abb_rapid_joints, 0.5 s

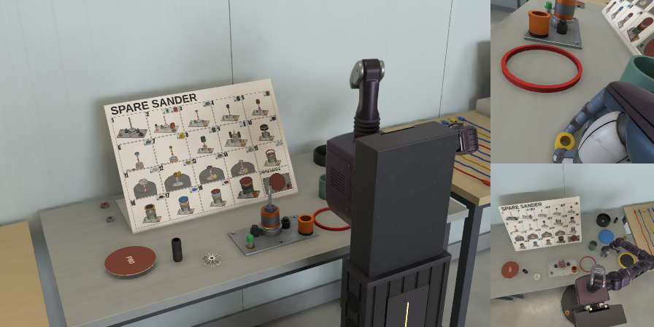R joints 53 75 -75 108 122 -63 -45, 325 -218 13, -44 16 -88, 35 94 -1, 7, tips 12 24 104, 13 51 105, 5 37 62, -8 34 55, -18 33 50. Torso joints 614. Base. Camera -1074 844 952, 83 -37 -42, -42 -91 -4
MoveAbsJ [52.9,75.5,-74.8,108.4,121.8,-62.5,-44.7], vmax, fine, tool0;
g_MoveTo 7.4;
Set_thumb [12.4,24.2,104.4];
Set_index [12.9,51.4,105.2];
Set_middle [5.4,36.9,62.5];
Set_ring [-8.2,34.2,55.0];
Set_little [-17.6,32.6,49.6];
Set_torso [614.4];
Set_base [0.0,0.0,0.0];

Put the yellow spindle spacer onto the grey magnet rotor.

MoveAbsJ [58.6,75.2,-71.0,114.9,121.8,-66.8,-34.5], vmax, fine, tool0;
g_MoveTo 0.0;
Set_thumb [13.4,36.1,101.5];
Set_index [15.1,39.9,101.9];
Set_middle [5.5,37.0,56.9];
Set_ring [-8.2,34.1,51.5];
Set_little [-16.7,32.8,46.1];
Set_base [0.0,-0.2,0.0];
